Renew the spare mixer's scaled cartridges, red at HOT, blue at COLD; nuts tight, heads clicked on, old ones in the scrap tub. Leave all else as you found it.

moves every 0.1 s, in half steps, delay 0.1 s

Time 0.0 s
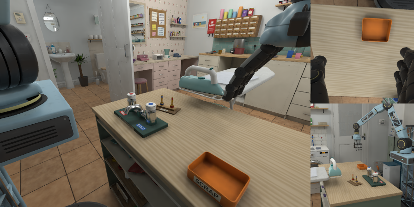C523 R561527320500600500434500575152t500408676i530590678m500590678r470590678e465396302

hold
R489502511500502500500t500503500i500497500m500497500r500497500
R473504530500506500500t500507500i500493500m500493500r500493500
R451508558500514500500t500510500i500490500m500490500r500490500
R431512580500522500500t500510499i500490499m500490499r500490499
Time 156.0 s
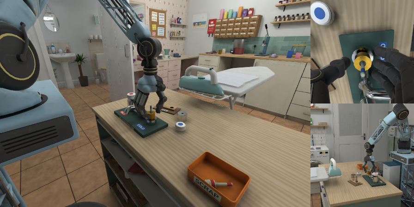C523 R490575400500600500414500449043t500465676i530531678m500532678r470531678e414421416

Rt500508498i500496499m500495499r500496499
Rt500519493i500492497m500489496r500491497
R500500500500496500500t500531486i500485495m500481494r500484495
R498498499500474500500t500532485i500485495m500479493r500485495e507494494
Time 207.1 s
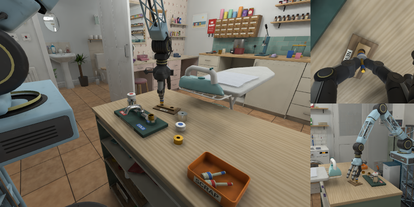C523 R505571450502600509521491597003t500485676i530608669m500511678r470608670e469412380

R475476410500534500500i500492504r500492504
R470480391500546500500
R466480381499552502500i500495502r500496502
R465482378499554502500i500496502r500496501
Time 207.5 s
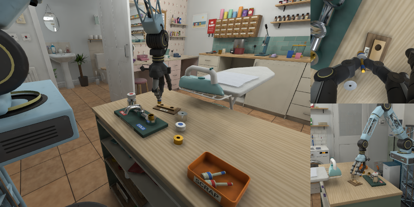C523 R500565433504600509543490590003t500485676i530598675m500511678r470598675e460402371

R466484381497550501500
R467488388497542501500
R475496412497530501500
R484502438497518501500
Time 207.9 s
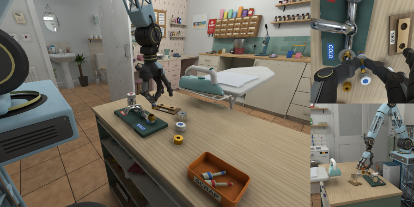C523 R492562406507600507574491567003t500485676i530595676m500511678r470594676e448392359

R492502471498508499500
R497500490
hold
hold
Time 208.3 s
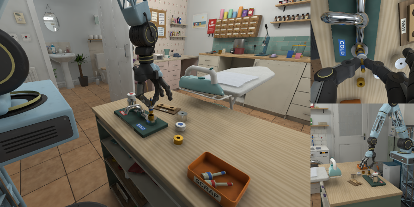C523 R490562400507600506578491562003t500485676i530594676m500511678r470594676e446391358

R499510497
R499520497
R500524500499500502500
R500522500
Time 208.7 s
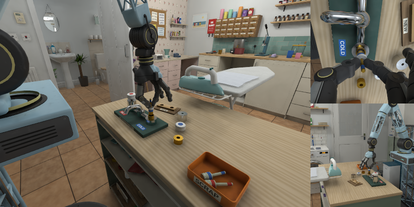C523 R490565400507600505578491562003t500485676i530594676m500511678r470594676e449393360

R501522498
R499526497
R498530499
R498532499
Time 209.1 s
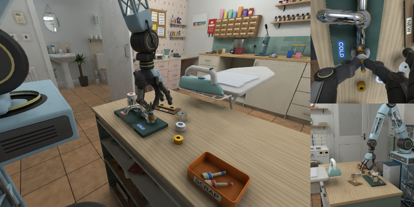C523 R490568400507600505578491562003t500485676i530594676m500512677r470594676e451394362

R501532498
R501528498
R499522497
hold
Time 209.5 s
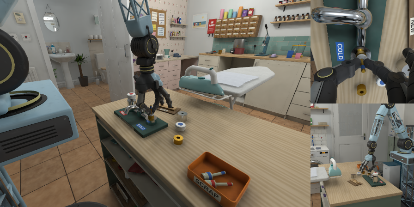C523 R490572400507600505578491562002t500486675i530594676m500512677r470594676e454396365

hold
Rm500491497
Rt500497502m500499502r500500501
Rt500470510i500498501m500519507r500499502
Rt500441508i500497502m500556508r500497502
Rt500430501i500497501m500571503r500496501
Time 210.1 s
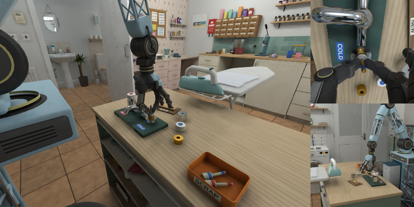C523 R490572400507600506578491562015t500474681i530594677m500513677r470594677e454396365

Rt500453496m500563505r500497501
Rt500468491m500525496
Rt500483494m500517494
Rt500491496m500513495
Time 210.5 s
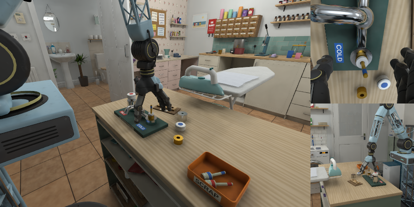C523 R490575400506600505578492562136t500418680i530591678m500577683r470591678e456398367

R502496501500498500500i500498500m500507497r500498500
R500478500500490500500t500502499i500494500m500498499r500495500
R503458499500478500500t500506499i500491500m500492500r500492500
R507448492500462500500t500509499i500490500m500490499r500490499
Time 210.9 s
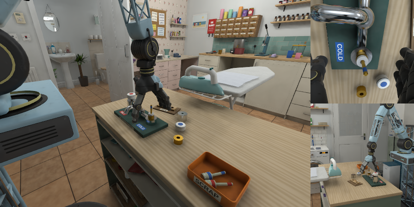C523 R490573400506600505576492565152t500411676i530588678m500586678r470588679e455397365

R514450486499450502500t500510500i500490500m500490500r500490500
R519460480499444502500t500509500i500490500m500490500r500490500
R524470477497442501500t500507500i500490500m500490500r500490500
R527478474497440501500t500506500i500489500m500489500r500489500
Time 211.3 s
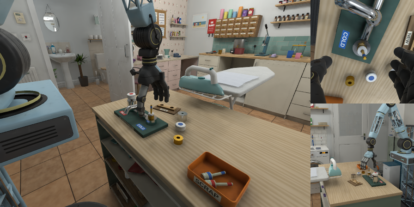C523 R493562396504600507545492589125t500423676i530573678m500572678r470574678e454391349

R531486471497436501500t500506500i500489500m500489500r500489500
R533494466497432501500t500507500i500489500m500489500r500489500
R536498465497424501500t500508499i500489500m500489500r500489500
R536500463497418501500t500509499i500489500m500489500r500489500
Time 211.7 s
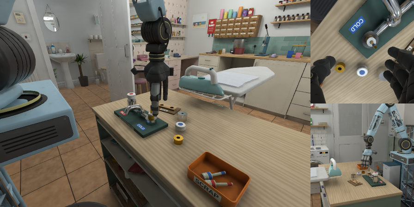C523 R498559391501600506505494600108t500429677i530561678m500560678r470562678e458392342

R537504461498416499500t500509500i500495500m500495500r500495500
R540506460496412499500t500510500i500495500m500495500r500495500
R540508460497408497500t500510500r500496500
R540518460497404497500t500500499i500499500m500499500r500499500
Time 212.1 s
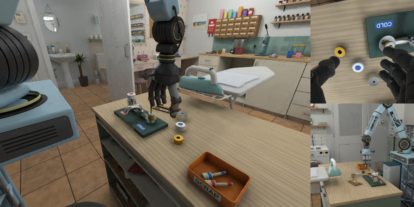C523 R507560382498600503439497579086t500441676i530551678m500550678r470552678e468395330

R540530458499402497500t500501500i500497500m500497500r500498500
R536546463499404497500t500501500i500499500m500499500r500499500
R531556465500408496500t500505500i500499500
R524556473500424496500t500505500m500501500r500499500
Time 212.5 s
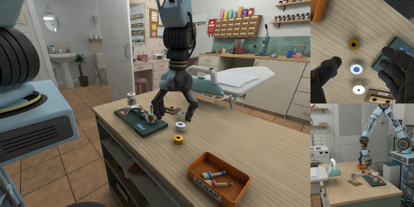C523 R515566374498600501404498528082t500442676i530549678m500548678r470550678e477400322

R519550480499444497500t500505500
R512532487499470497500t500503500i500498500m500499500r500498500
Rt500501500i500499500m500501500r500499500
Rt500501500
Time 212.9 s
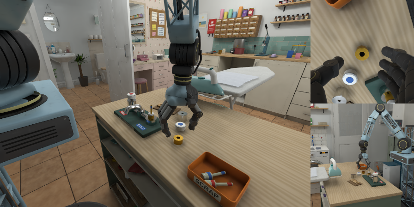C523 R519576369500600500401500485078t500448676i530549678m500549678r470549678e487408319

R499500502500500500500t500501500
hold
R500500500
hold
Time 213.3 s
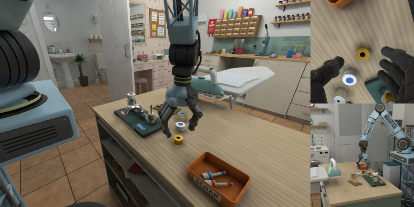C523 R519576369500600500401500484078t500448676i530549678m500549678r470549678e487408319

hold
R499516497t500503500i500497500m500497500r500497500
R499534497t500507500i500493500m500493500r500493500
R501546498t500510500i500490500m500490500r500490500
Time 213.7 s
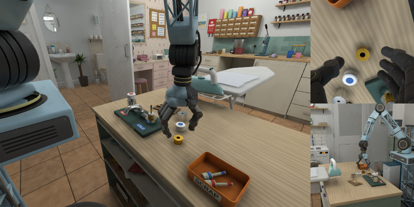C523 R519577369500600500401500485077t500448676i530548678m500549678r470548678e488408320

R500544500t500511500i500489500m500489500r500489500
R498538499t500512500i500489500m500489500r500489500
R500528500t500512500i500489500m500488500r500489500
R500514500t500512500i500489500m500488500r500489500
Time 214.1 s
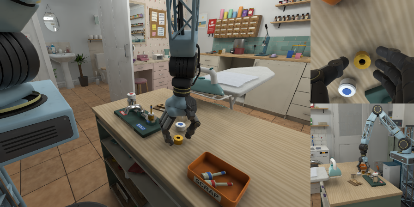C523 R519587369500600500401500485054t500460676i530536678m500537678r470536678e494413324

Rt500505500i500495500m500495500r500494500
R500500500t500505500i500496500m500499500r500495500
Rt500503499i500499499m500498499r500499499
Rt500507498i500497499m500495499r500497499
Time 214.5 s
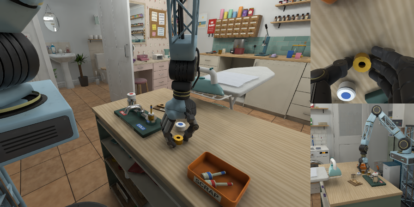C523 R519588369500600500401500485037t500468676i530527678m500529679r470527678e495414326

Rt500510497i500496499m500492498r500496499
R498496499t500510497i500496499r500496499
R500482500t500510497i500496499m500490498r500496499
R497464503500496500500i500497499m500488497r500497499
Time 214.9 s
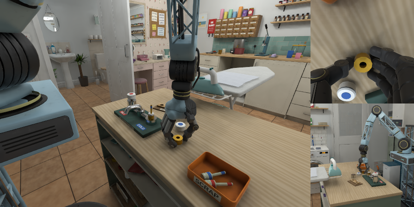C523 R519588369500600500401500485035t500472675i530523677m500530679r470522677e494414325

R488450513500486500500i500497500
R477440525500474500500m500487497r500498500
R462430541500458500500
R450422551500444500500
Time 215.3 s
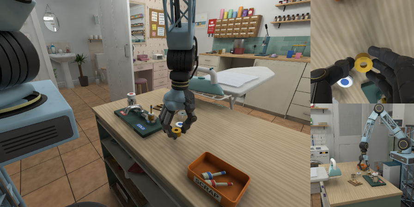C523 R516577372500600500404500471034t500472675i530520677m500530679r470520677e486407320

R444420559500432500500
R443424561499430502500t500507498m500489497r500501500
R451442553501440503500t500506499i500501500
R457462548501452503500m500490497
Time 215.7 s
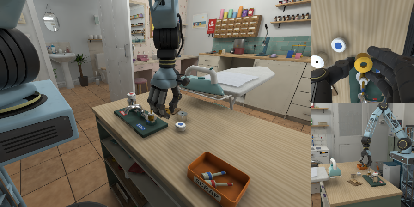C523 R505562383501600499424500435034t500472675i530519677m500530679r470519677e478401318

R453482552502458501500t500505499m500489497
R447494558502460501500i500501500r500501500
R449502553499468502500m500490498
R462504541499480502500t500505499
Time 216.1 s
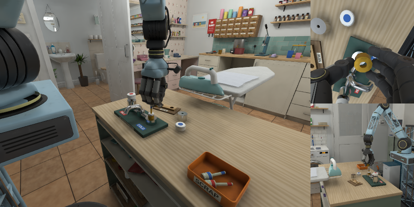C523 R495557395501600500450500413035t500472676i530520677m500530679r470520677e477400320

R480502522502490501500m500489497
R493500508
hold
hold
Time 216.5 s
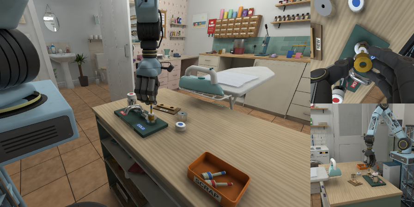C523 R490557400500600500459500409035t500471676i530521677m500529679r470521677e479402324

R502518501
R503534499
R502544501
R500540500
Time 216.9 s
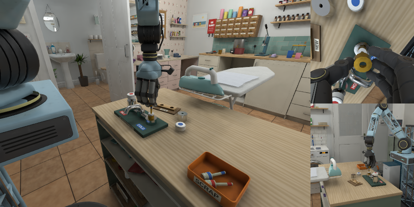C523 R490561400500600500459500409035t500471676i530521677m500529679r470521677e482404326

R498536499
R500532500m500490498
R500518500
R498506499
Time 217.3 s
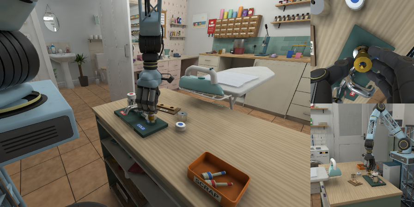C523 R490570400500600500459500409035t500471676i530521677m500529679r470521677e487408331

Rm500491498
hold
Rt500505499i500501501m500492498r500501501
R500504500
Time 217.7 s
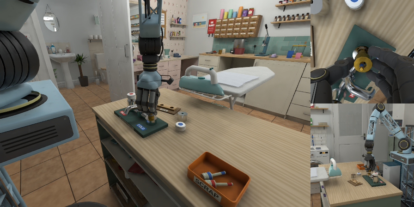C523 R490570400500600500459500409035t500471676i530521677m500529679r470521677e487408331

R500510500t500504499
R499516502
R500516500500506500500t500503499i500501500r500501500
R500514500500526500500m500493498
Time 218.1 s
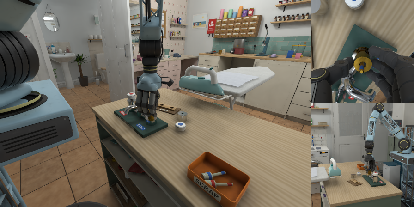C523 R490573400500600500457500410035t500471676i530522678m500529679r470522678e489409333

R500510500500552500500
R499506502500576500500m500492498
R499502502498592499500t500505499i500499500m500491498r500499500
R500502500498600499500t500506498i500499499
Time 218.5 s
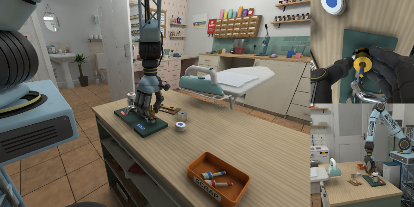C523 R490575400500600500424500435035t500471676i530523678m500529679r470523678e486407338

R498500499500604500500
R499500497500606500500
R499500497500608500500
R501500498500610500500t500508498i500499500m500490497r500499499
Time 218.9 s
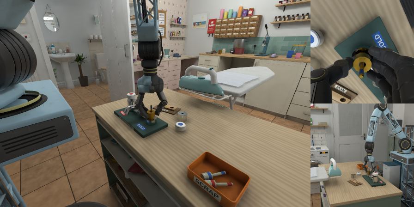C523 R490575400500600500400500506035t500470676i530522677m500528679r470522678e478403347

R501500498500614500500t500509498r500498499
R501500498500616500500
R500500500500616500500t500508498
R499500502500614500500t500507498m500491497
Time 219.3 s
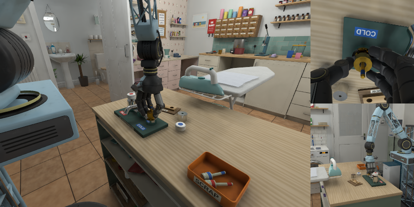C523 R490575400500600500447500585034t500471676i530521677m500529679r470520677e468400357

R499500502500614500500t500506498
R499500502500614500500r500501500
R499500502500616500500m500490497
R499500502500616500500t500508498m500490498
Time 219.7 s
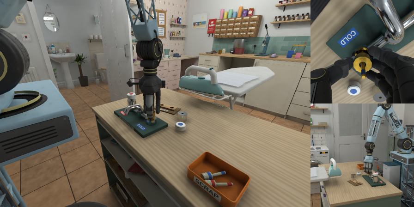C523 R490575400500600500517500598034t500471676i530521677m500529678r470520677e463399362

R499500502500614500500t500509498i500499500r500499500
R500500500500614500500t500510498m500489498r500498500
R500500500500614500500m500489497
R499500502500616500500t500509498m500490497
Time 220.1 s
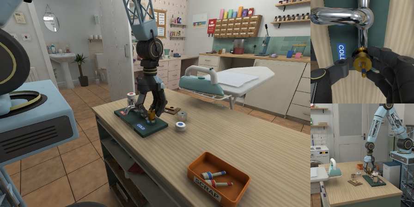C523 R490575400500600500586500552034t500471676i530520677m500528679r470520677e457399369

R502500501500616500500t500507498i500501500m500491497r500501500
R502500501500614500500t500505499i500502501m500492498r500502501
R502500501498614499500t500503499i500503501m500493498r500503501
R502500501498616499500
